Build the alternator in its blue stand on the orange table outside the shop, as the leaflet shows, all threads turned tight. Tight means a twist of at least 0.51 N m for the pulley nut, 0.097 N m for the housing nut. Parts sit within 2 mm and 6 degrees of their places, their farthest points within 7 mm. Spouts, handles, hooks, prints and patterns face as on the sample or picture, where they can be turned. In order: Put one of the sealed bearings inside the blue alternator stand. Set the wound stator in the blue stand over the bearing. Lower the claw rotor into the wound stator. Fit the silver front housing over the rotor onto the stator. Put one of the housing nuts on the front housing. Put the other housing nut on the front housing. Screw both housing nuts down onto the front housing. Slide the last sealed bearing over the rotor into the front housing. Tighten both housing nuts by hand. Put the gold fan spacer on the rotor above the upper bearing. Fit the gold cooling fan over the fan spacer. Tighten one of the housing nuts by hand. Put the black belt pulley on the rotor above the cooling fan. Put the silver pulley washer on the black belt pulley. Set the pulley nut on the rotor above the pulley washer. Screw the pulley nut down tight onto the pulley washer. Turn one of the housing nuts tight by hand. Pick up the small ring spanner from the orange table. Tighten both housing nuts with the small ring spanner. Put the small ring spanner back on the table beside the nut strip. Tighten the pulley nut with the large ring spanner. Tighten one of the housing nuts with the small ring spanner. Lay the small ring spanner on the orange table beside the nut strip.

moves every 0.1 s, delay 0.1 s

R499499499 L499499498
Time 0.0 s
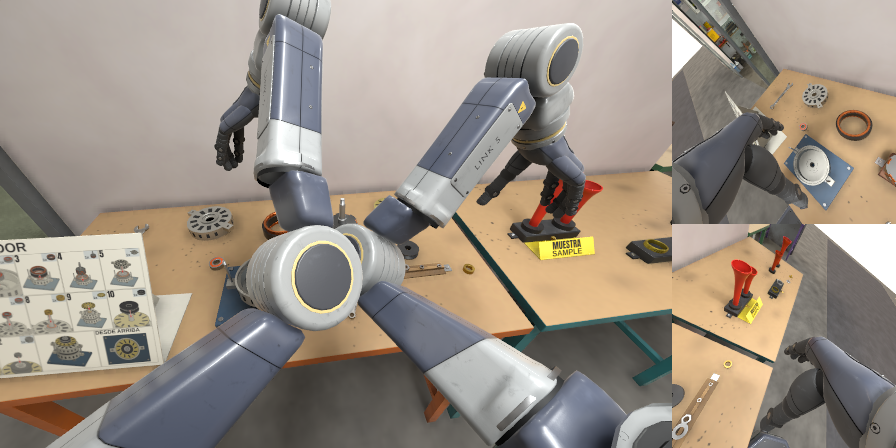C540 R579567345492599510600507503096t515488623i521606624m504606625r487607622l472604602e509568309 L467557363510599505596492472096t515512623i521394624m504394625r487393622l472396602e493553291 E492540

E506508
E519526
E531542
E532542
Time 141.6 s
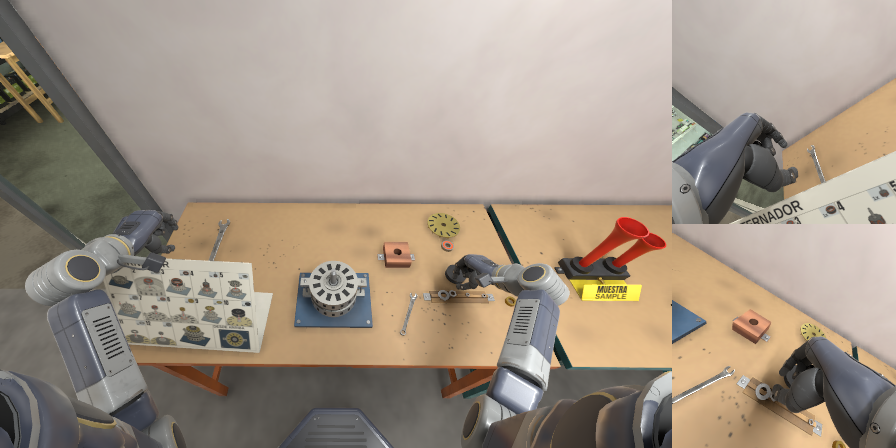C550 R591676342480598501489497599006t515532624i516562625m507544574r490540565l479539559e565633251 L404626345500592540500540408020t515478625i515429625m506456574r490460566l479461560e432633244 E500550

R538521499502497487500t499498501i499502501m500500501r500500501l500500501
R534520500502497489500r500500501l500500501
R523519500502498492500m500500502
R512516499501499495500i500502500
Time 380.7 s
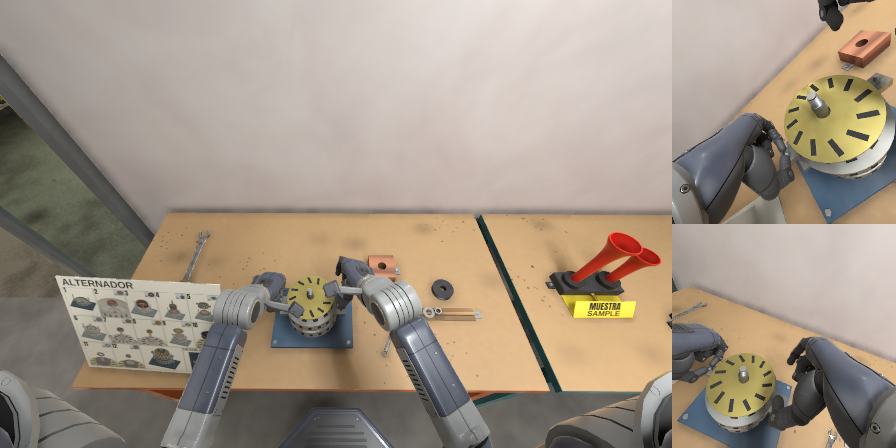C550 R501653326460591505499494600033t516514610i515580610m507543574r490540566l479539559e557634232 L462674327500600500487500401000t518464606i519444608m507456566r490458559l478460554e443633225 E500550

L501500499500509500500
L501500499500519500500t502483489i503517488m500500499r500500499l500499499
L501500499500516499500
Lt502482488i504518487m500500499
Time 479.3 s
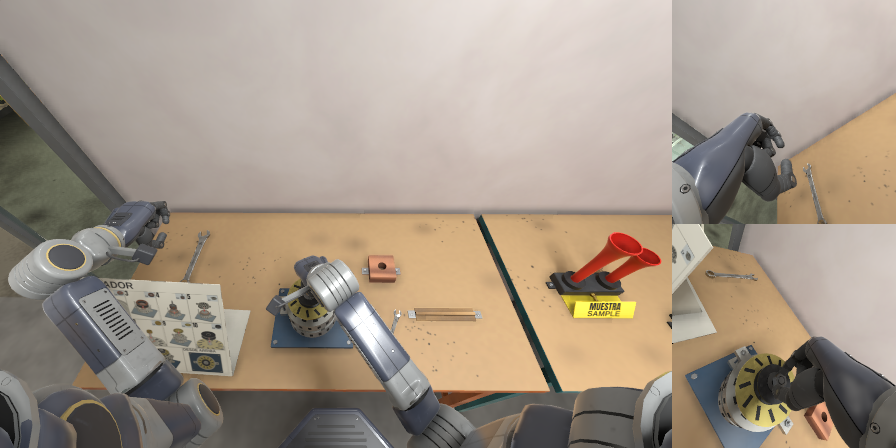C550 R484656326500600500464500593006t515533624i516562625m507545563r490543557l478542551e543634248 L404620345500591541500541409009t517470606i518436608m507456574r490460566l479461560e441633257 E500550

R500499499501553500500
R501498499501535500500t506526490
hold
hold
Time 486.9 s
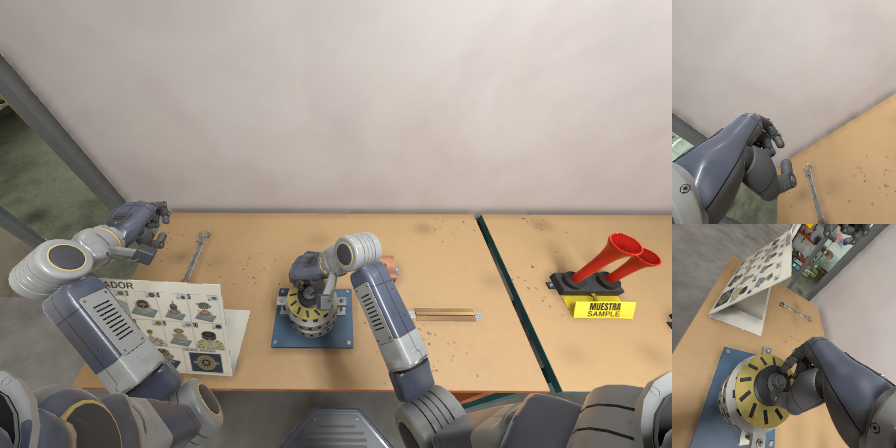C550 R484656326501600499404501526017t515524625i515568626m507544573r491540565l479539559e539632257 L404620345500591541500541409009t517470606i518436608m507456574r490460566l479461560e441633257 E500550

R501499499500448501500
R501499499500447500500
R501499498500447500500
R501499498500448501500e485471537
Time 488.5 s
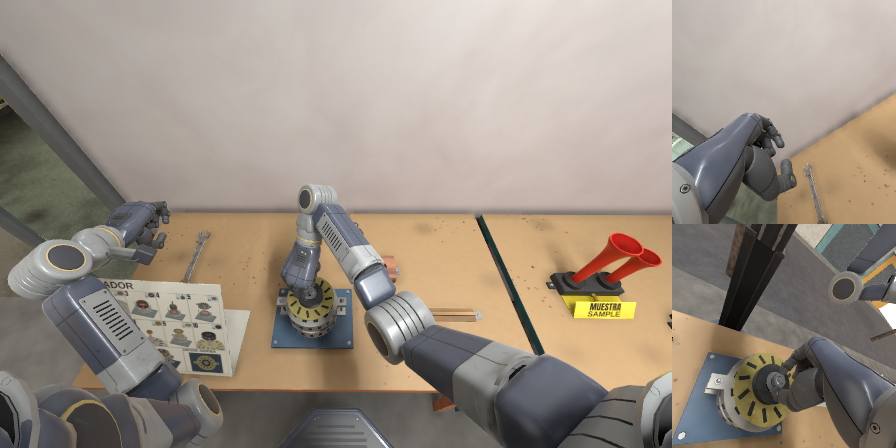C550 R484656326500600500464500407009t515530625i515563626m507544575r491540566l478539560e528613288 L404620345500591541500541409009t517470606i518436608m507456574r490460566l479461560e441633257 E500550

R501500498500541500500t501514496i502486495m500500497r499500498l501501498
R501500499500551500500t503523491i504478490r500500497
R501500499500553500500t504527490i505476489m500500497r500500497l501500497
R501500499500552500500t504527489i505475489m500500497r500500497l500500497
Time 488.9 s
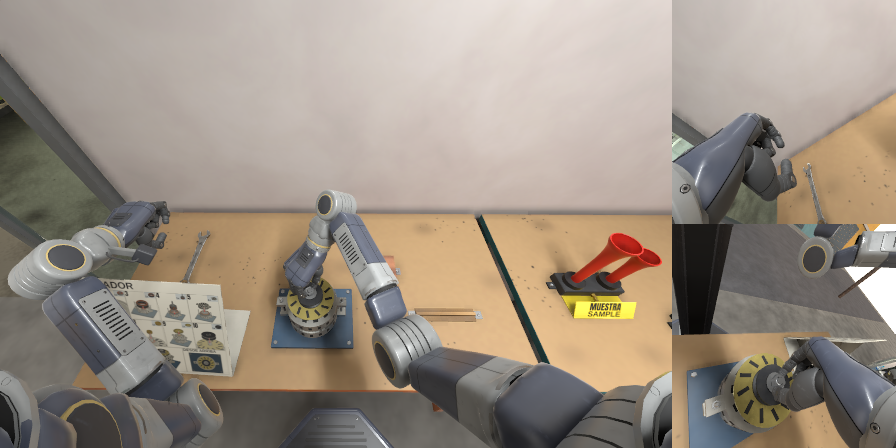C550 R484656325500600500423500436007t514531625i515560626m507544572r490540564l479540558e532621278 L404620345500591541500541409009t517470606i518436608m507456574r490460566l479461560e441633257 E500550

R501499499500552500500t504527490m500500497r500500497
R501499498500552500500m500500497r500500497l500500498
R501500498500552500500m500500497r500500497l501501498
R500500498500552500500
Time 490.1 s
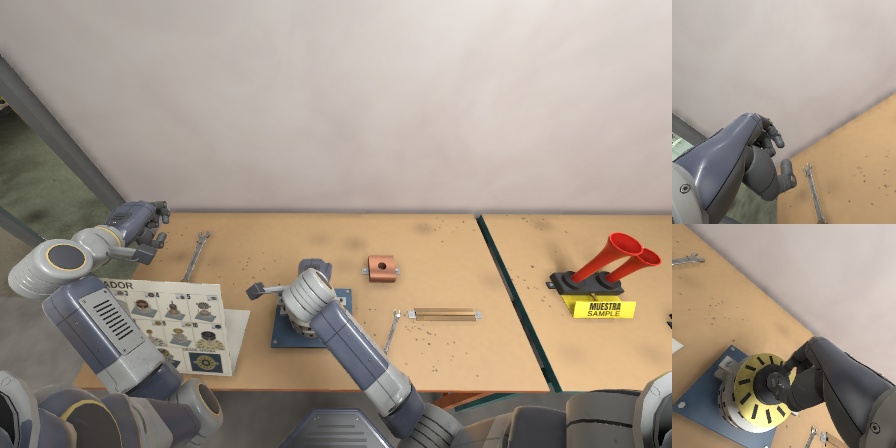C550 R484656326499600500506500600006t514531624i515560625m507545563r490542556l478542551e537633249 L404620345500591541500541409009t517470606i518436608m507456574r490460566l479461560e440633257 E500550

R498499498500513499500
R499499498
hold
Rt505522492i504480492
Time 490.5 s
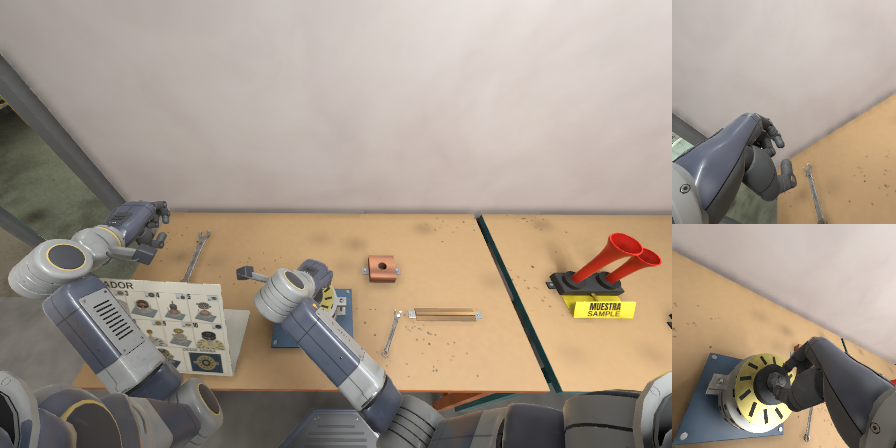C550 R485656326499600500535500594007t514531624i515560625m507546563r490543556l478541551e531631251 L404620345500591541500541409009t517470606i518436608m507456574r490460566l479461560e441633257 E500550

Rt501508498i501492498
R499499499500500500500t500499500i500501500
Rt500498500i499502500
Rt500497500i500502500
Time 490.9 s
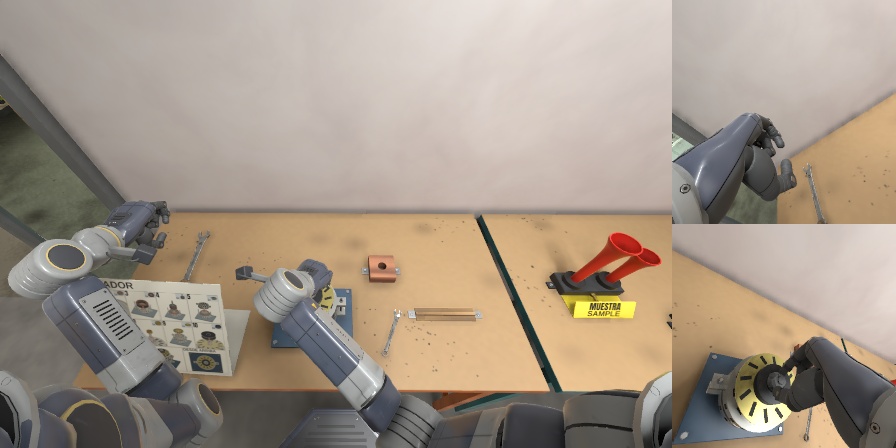C550 R484656326499600500535500594009t513530624i515563626m507546563r490543556l478541551e531631251 L404620345500591541500541409009t517470606i518436608m507456574r490460566l479461560e441633257 E500550

Rt500496500i499503500
R501500499500498499500t501495500i500505500m500500503r500499502l500499501
R501500499499481499500t501497500m500498507r500498506l501498505
R502500499499460500500t501499500m500497506r500499504l500499504
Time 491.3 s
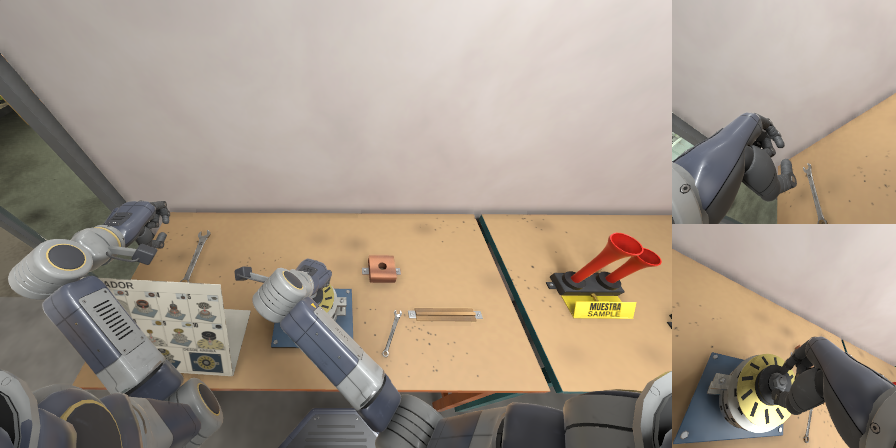C550 R484656326500600500531500595016t514525624i515567626m507545565r490542557l478541551e531631251 L404620345500591541500541409009t517470606i518436608m507456574r490460566l479461560e441633257 E500550

R502499498500449500500m499499505r500497504l501499506
R502499498500448501500i500500499m499501504r500498504
R501499499500449501500l501500504
R500499500500449501500m500500502r500500502l500500502
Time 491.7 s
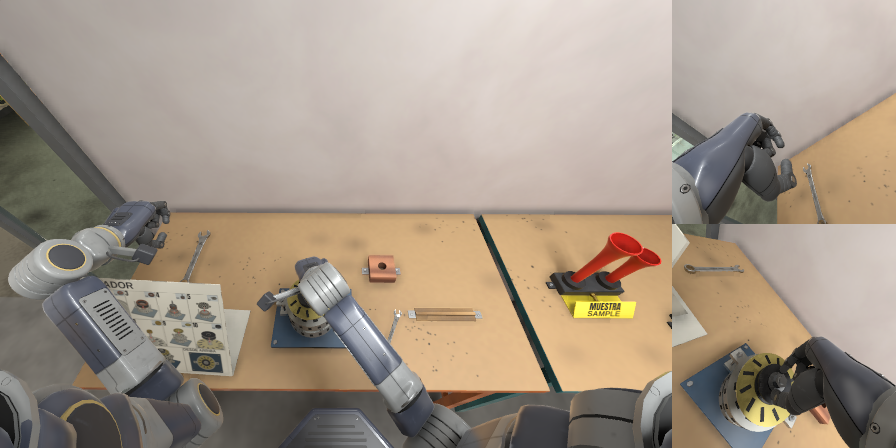C550 R484657326501600499459501591016t514525624i515569625m506544572r490539563l479539558e542634248 L404620345500591541500541409009t517470606i518436608m507456574r490460566l479461560e440633257 E500550

R500499500500449501500m500500502r500500502
R501499499500448501500e487495520
R501499499500447501500m500500501r500501501
R500499499500447501500
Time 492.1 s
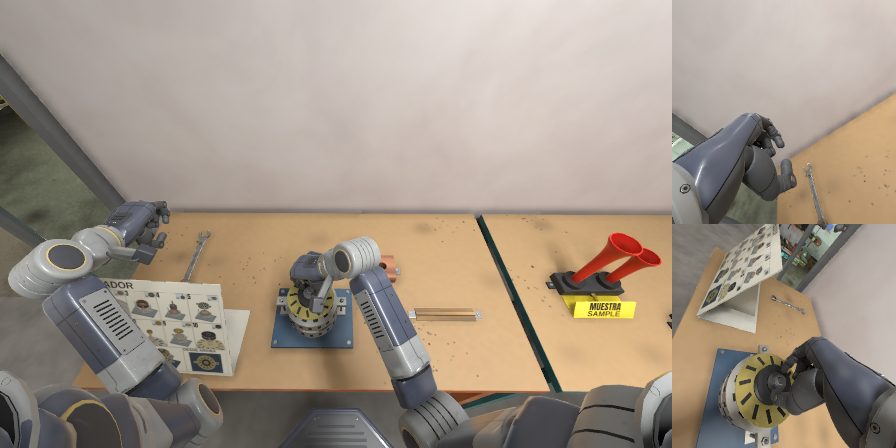C550 R484656326501600499407501537016t514525624i515569625m506544574r490539565l478539560e541633253 L404620345500591541500541409009t517470606i518436608m507456574r490460566l479461560e441633257 E500550

R501499499500447501500
R501499498500447501500
R501499498500448500500
R501499499500448500500
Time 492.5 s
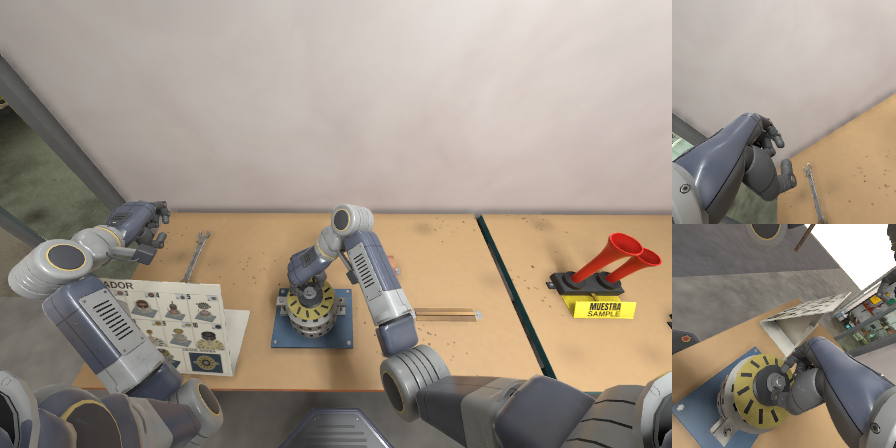C550 R484656326500600499408500460016t514525624i515569625m506544574r490540566l479539560e534626270 L404620345500591541500541409009t517470606i518436608m507456574r490460566l479461560e441633257 E500550

R501499499500448501500
R501499498500449501500
R502499499500466500500
R502499499500486500500
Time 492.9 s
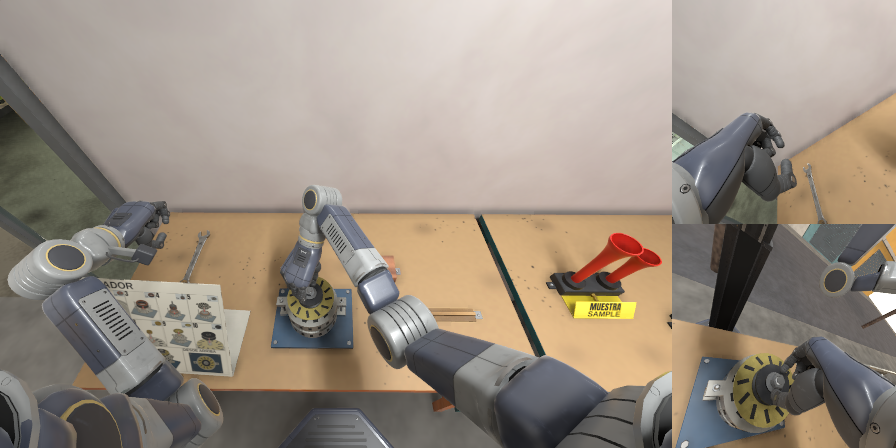C550 R484656325501600499460500408016t514525624i515569625m506544574r490540566l479539560e529615286 L404620345500591541500541409009t517470606i518436608m507456574r490460566l479461560e441633257 E500550

hold
hold
R501501498501501501500t501503500i500499500
R501501498t501506500i500497500
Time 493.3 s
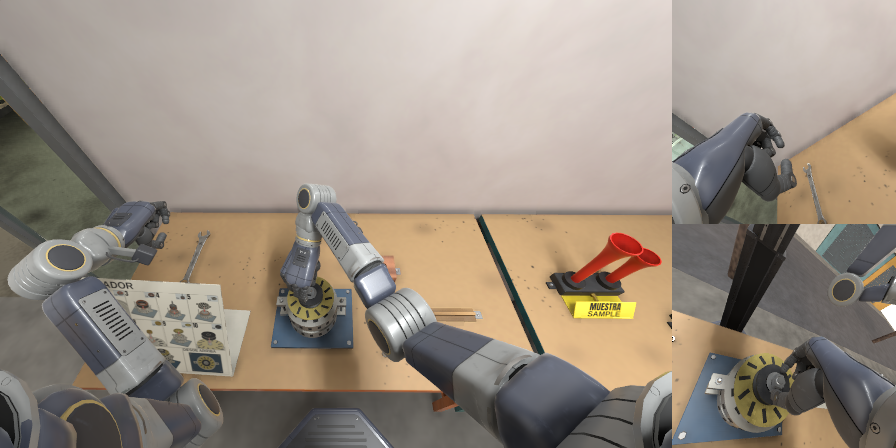C550 R484656326500600500465500406016t514525624i515569625m506544574r490540566l479539560e528612289 L404620345500591541500541409009t517470606i518436608m507456574r490460566l479461560e441633257 E500550

hold
R501500499500504500500t500505500i500496500
R501500499500522500500t500499500i500496500e503512486
R501500498500541500500
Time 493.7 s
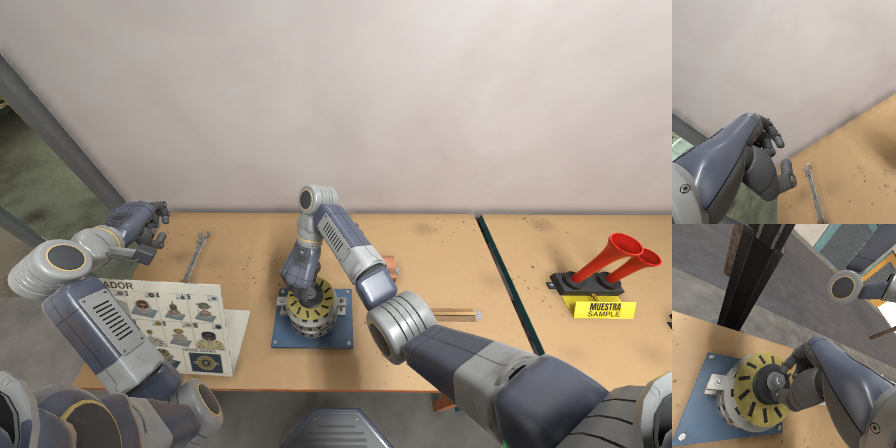C550 R484657326500600500459500409009t515530625i516565625m506544574r490540566l479539560e529613288 L404620345500591541500541409009t517470606i518436608m507456574r490460566l479461560e441633257 E500550

R502500498500550500500i500496500
R502499498500552501500t501508498i500496499
R501499498500552500500t502518495i502488496m500500497r500500498l500500498
R501500499500552500500t502526491i503480491r500500497l501500497
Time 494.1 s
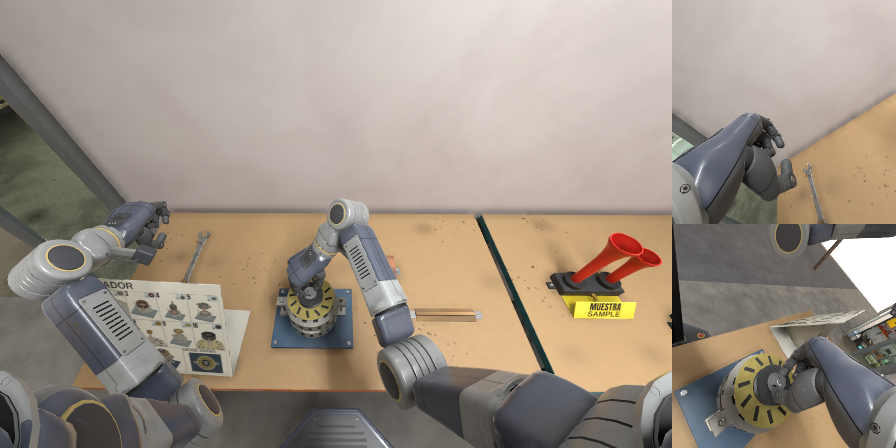C550 R484657325500600500408500461008t514530624i516562625m506544574r490540566l479539559e533624274 L404620345500591541500541409009t517470606i518436608m507456574r490460566l479461560e441633257 E500550

R500500499500552500500t504525491i504479491m500500497r500500497
R500499499500553500500i504479491m500500497r500500497l501501497
R500499499500553500500m500500497r500500497
R500499499500552501500t508524491m500500497r500500497l500500498
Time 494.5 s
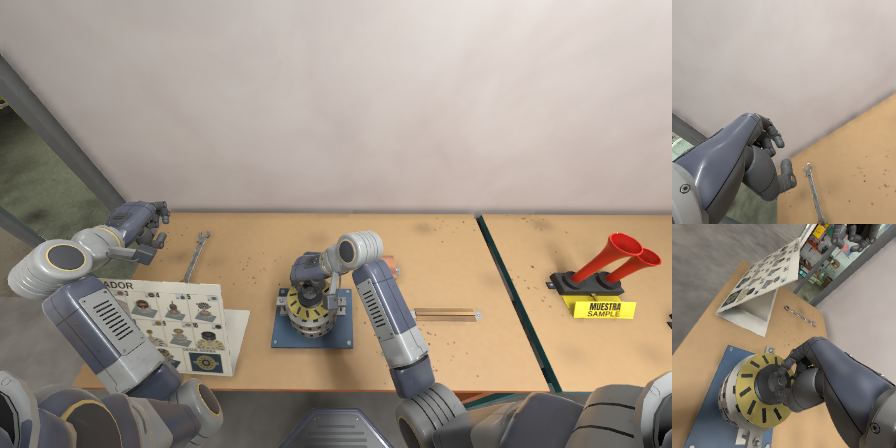C550 R484657326500600500407501538005t511532623i519560624m506544570r490540562l479540556e540632256 L404620345500591541500541409009t517470606i518436608m507456574r490460566l479461560e441633257 E500550

R500499499501551500500m500500497r500500497l500500498
R500499499501550500500
R500499499500551500500t509523491m500500497r500501498l500501498
R500499499500552500500e480496502
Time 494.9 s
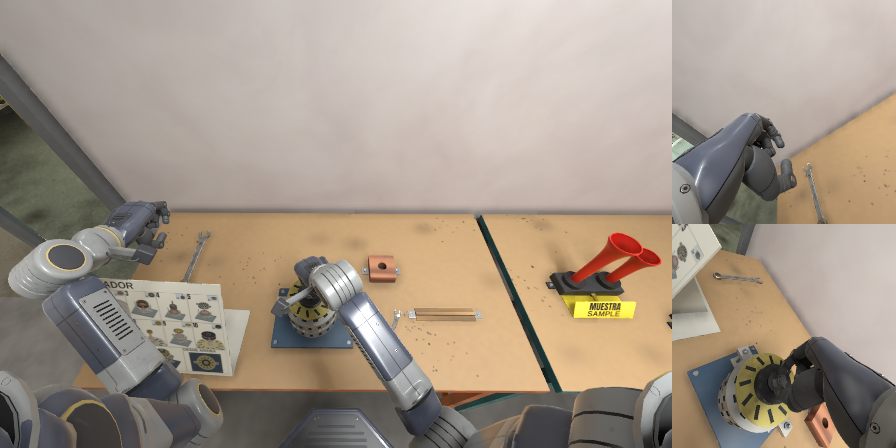C550 R484657326500600500459500591005t512532624i518561624m506544566r490540558l479540553e544634248 L404620345500591541500541409009t517470606i518436608m507456574r490460566l479461560e441633257 E500550

R500499499500552500500
R499499498500550500500t508524491m500501498r499501499l500501499
R499499499500534500500
hold
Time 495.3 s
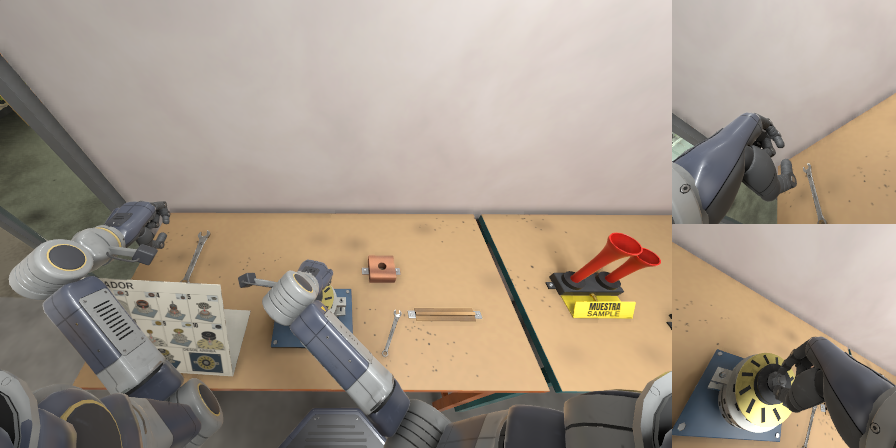C550 R484657326499600501530499595005t513532624i518561625m506544563r490541557l478541552e534632250 L404620345500591541500541409009t517470606i518436608m507456574r490460566l479461560e441633257 E500550

Rt508524491r500501499
hold
Rt507520493i501482493
Rt502508498i500493498
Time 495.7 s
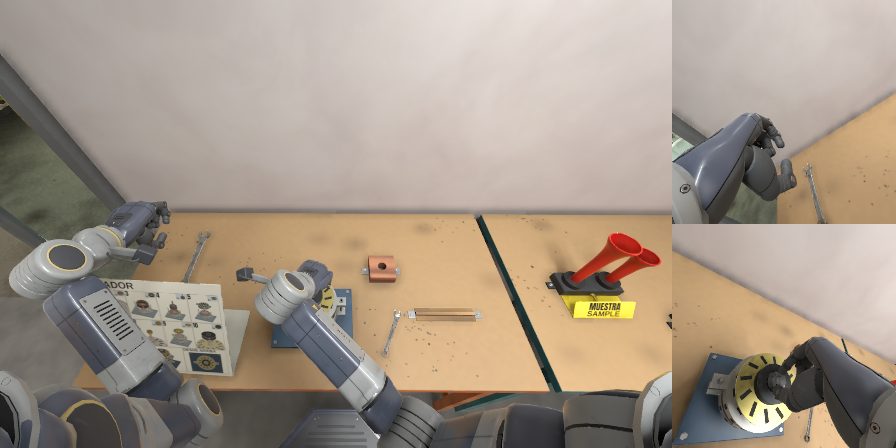C550 R484657326499600501535500594006t515532624i518561625m506545563r490542556l478542551e531631251 L404620345500591541500541409009t517470606i518436608m507456574r490460566l479461560e441633257 E500550

Rt499499500i500501500r500499500
Rt499498500i501502500
Rt500497500i501502500
R501499498499501499500t500497500i500503500
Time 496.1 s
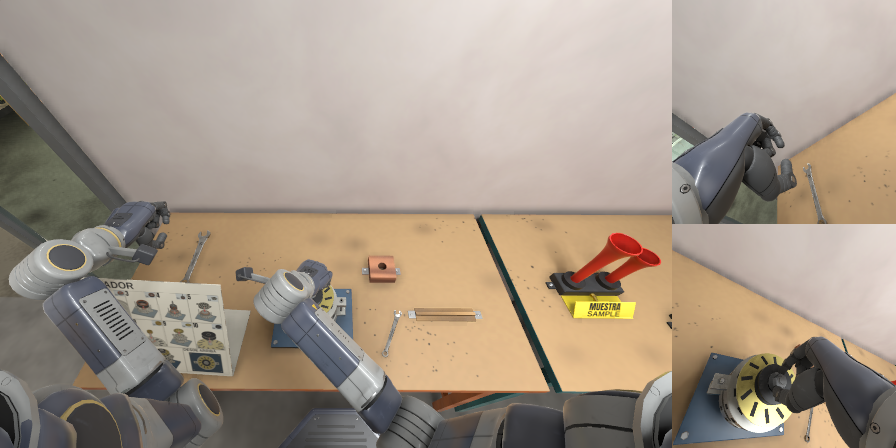C550 R484657326499600501535500594009t513530624i518563625m506545563r490541556l478542551e531631251 L404620345500591541500541409009t517470606i518436608m507456574r490460566l479461560e441633257 E500550

R501499499499498499500i500502500
R501500499499481499500t501497500m500500502r500500502l500499501
R502501499499460500500i498501500m500499506r500499504
R502500499500450501500i498502500r500499503l501498505
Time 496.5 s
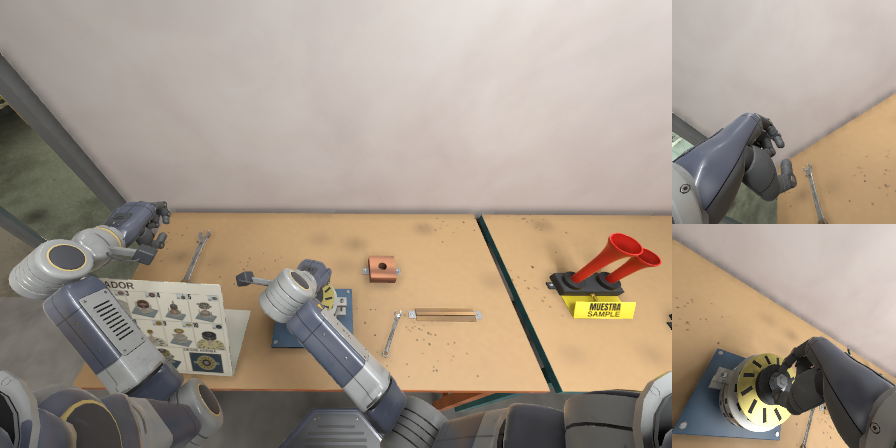C550 R484657326501600499516501599014t514526624i518566625m506545564r490541557l478541552e533631250 L404620345500591541500541409009t517470606i518436608m507456574r490460566l479461560e441633257 E500550

R502499499500448501500i498502500m500500506r500499506l500500504
R502499499500449501500i499502500m500500506l500499503
R501499499500450501500r500500504l500500502
R500499499500449501500
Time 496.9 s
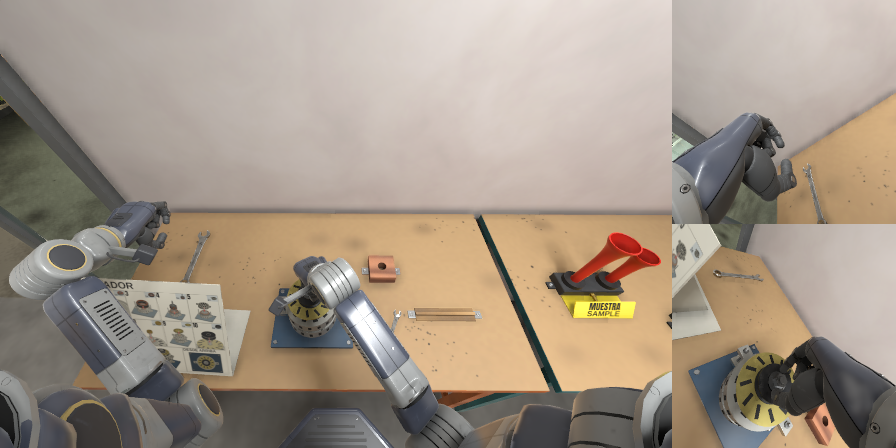C550 R484657326501600499443502582015t514525624i516568625m506544572r490540564l478540556e543634248 L404620345500591541500541409009t517470606i518436608m507456574r490460566l479461560e440633257 E500550

R500499499500448501500i499500500m500500501r500500502l501500502
R501499499500447501500e481492529
R501499499500447501500
R500499499500447501500l500500501
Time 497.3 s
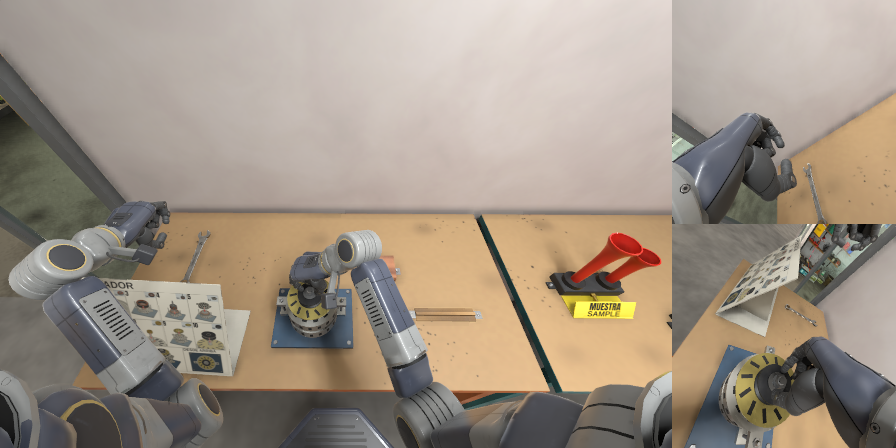C550 R484657326501600499402501519016t514525624i515569625m506543574r490540566l479539558e539632256 L404620345500591541500541409009t517470606i518436608m507456574r490460566l479461560e441633257 E500550

R501499499500447501500
R501499499499447501500
R501499499500448500500
R501499498500448500500
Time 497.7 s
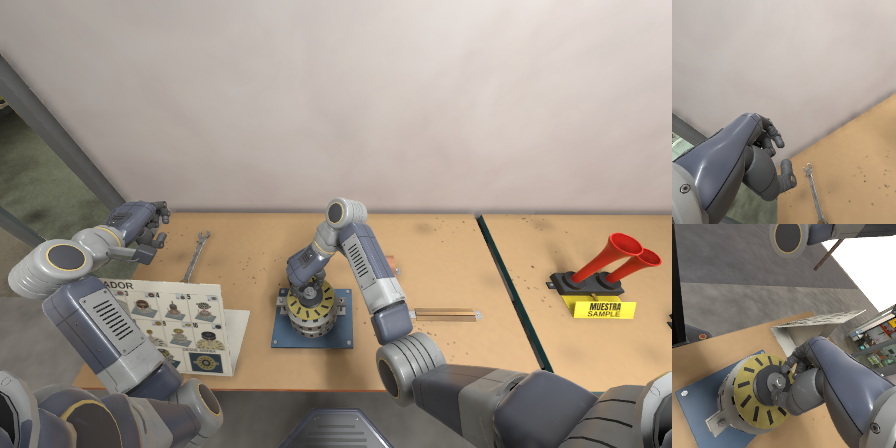C550 R484657326501600499418500443016t514525624i515569625m506543574r490540566l479539559e532624274 L404620345500591541500541409009t517470606i518436608m507456574r490460566l479461560e441633257 E500550

R502499498500449500500
R502499499500466501500
R502499499500487501500
hold
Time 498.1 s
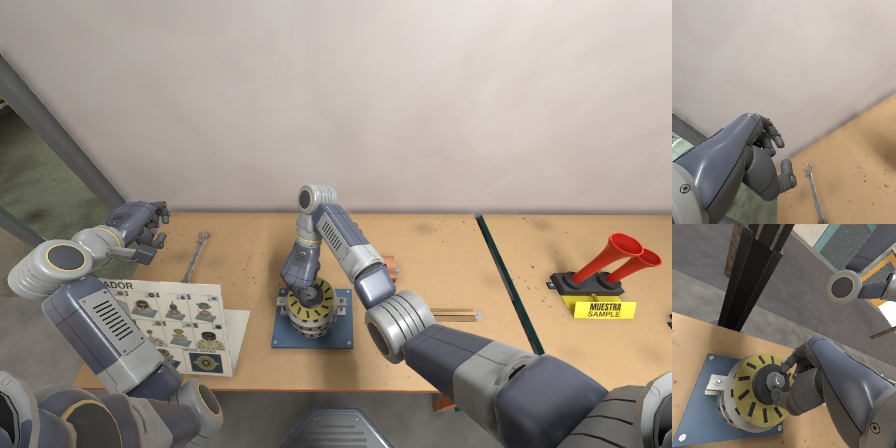C550 R484657325501600499464500407016t514525624i515569625m506543574r490540566l479539559e528613288 L404620345500591541500541409009t517470606i518436608m507456574r490460566l479461560e441633257 E500550

R502499498500500500500
Rt501501500i500499500
R500500499t501504500i500496500
R500501499
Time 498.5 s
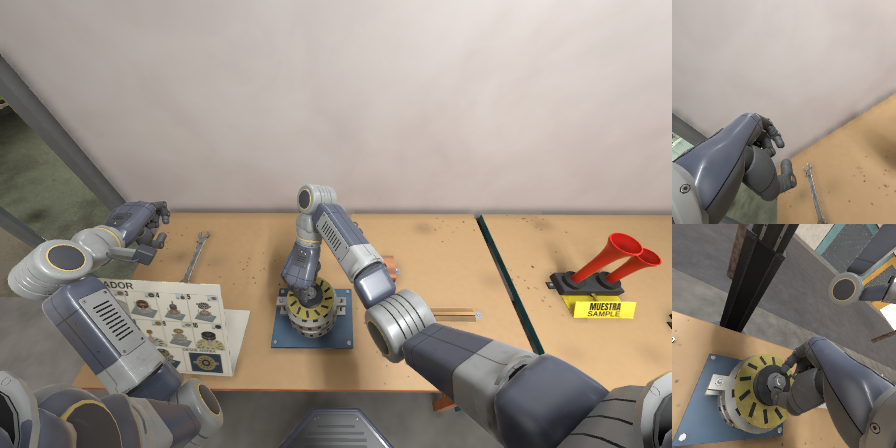C550 R484657325501600499465499406015t515526624i515568625m506543574r490540566l479539559e528613288 L404620345500591541500541409009t517470606i518436608m507456574r490460566l479461560e441633257 E500550

R501500499501500501500t500503500i500496500
R502500498501501501500t500503500i500496500
R502500498500518500500t500498500i500496500
R501500499500538500500i501496500
